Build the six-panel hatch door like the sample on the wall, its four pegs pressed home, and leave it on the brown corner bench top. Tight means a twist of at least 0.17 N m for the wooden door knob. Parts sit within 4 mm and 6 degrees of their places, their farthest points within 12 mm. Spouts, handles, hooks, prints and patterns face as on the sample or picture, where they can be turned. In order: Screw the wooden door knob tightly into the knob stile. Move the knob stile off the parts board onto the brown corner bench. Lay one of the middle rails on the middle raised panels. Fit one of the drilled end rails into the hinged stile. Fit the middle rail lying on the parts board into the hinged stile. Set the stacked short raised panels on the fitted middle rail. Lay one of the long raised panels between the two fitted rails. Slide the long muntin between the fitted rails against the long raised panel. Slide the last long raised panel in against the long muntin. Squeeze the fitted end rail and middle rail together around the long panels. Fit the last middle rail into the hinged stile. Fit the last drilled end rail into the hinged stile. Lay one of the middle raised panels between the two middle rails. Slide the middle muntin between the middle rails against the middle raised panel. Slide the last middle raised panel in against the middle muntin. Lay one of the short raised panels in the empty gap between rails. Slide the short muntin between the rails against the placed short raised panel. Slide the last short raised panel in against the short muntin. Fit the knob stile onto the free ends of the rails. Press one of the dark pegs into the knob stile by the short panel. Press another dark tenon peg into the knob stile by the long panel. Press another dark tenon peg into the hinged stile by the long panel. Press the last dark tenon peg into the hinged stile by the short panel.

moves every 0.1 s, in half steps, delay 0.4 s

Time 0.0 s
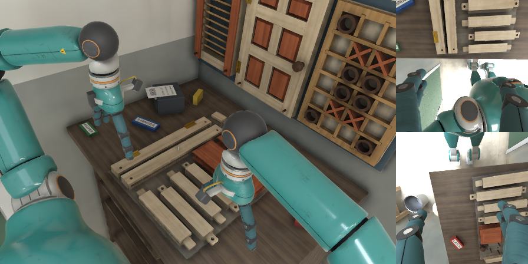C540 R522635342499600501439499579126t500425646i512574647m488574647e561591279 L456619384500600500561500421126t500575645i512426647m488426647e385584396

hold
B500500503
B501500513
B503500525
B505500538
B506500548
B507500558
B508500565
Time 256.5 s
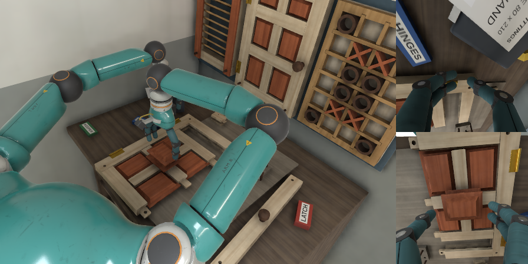C540 R481657418501600500432501573097t500442645i512556647m488556647e542599374 L486667481529596499566481572018t500518646i512483647m488483647e409622438

R504536505 L522536516
R502530503 L509524506
R500518500 L503514498m500501500
R499504498 L505510494
hold
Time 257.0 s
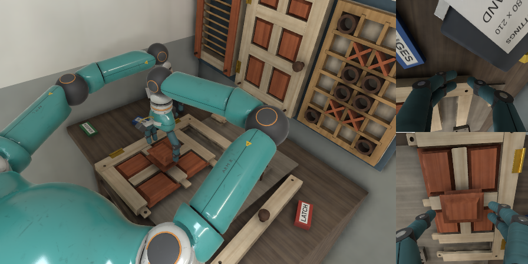C540 R481660418501600500429500571097t500442645i512556647m488556647e542601375 L488671483530596498566481573018t500518646i512483647m488483647e415625436

hold
R500500500
Lm500499500
Rt500505500i500496500m500496500
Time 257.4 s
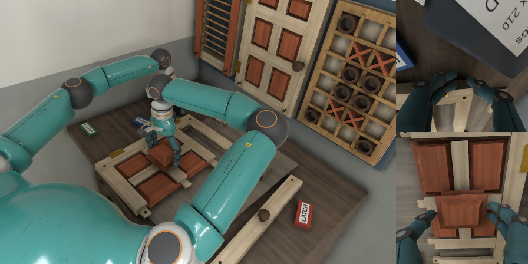C540 R481665418501600500429501570097t500442645i512556647m488556647e543603376 L490675484530596499566481573018t500518646i512483647m488483647e417627436

Ri500495500m500495500
Rt500505500
Ri500495500m500495500
Rt500502500i500496500m500496500
Rt500500501i500498500m500498500
Rt500506501i500495500m500495500
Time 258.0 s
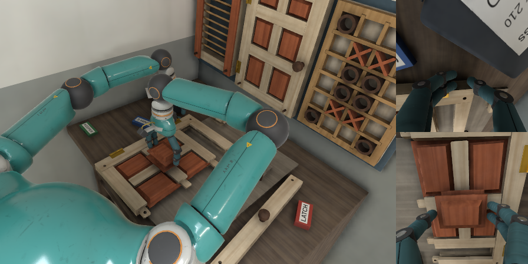C540 R481664418501600500429500570091t500445645i512554647m488554647e543603376 L490675483530596499566481573018t500518646i512483647m488483646e417627436

Rt500512501i500491501m500492501
Rt500514500m500491500
Rt500515500i500488500m500488500
R500498500 Lm500499501
R507488500
R520480500
R552482503492500493500m500489500 Lm500499500
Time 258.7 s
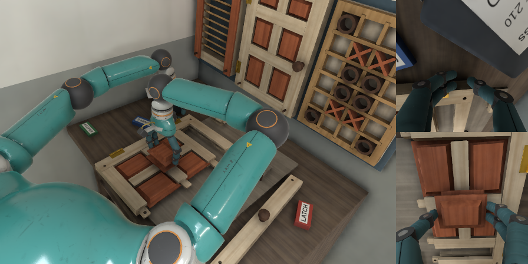C540 R481664418501600500429501570085t500448646i512550647m488550647e543603376 L490675483530596499566481573018t500518646i512483647m488483646e417627436

R585490504485500486500e518500484
R604496505481500482500e518500484
R608498504480500480500e515502486
R615500504480500480500e518508487
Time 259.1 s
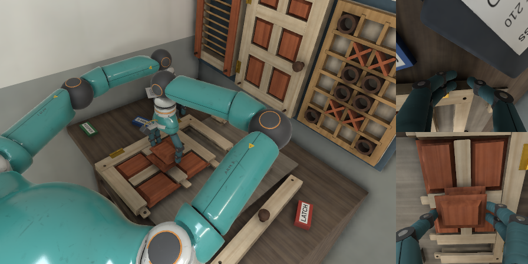C540 R485662418501600499429501570084t500448646i512549647m488549647e544602375 L490675483530596499566481573018t500518646i512483647m488483647e417627436

R620500503480500480500e514506489
R617504502478500477500e498484491
R608512504476500475500e480470500 Lm500501500
R585526504485500484500e484480505
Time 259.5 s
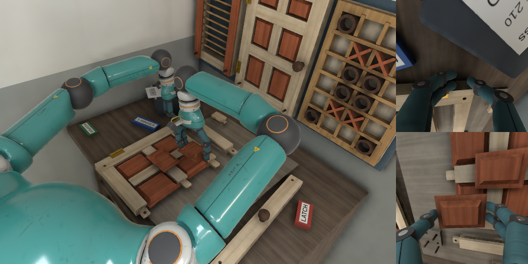C540 R508661419515598485430521569084t500448646i512549647m488549647e548603371 L490675483530596499566481573018t500518646i512483647m488482647e417627436

R560542503494500492500e501504502 Lm500501499
R530548503e508518504
R507542502e505518506
R498526501e502510503
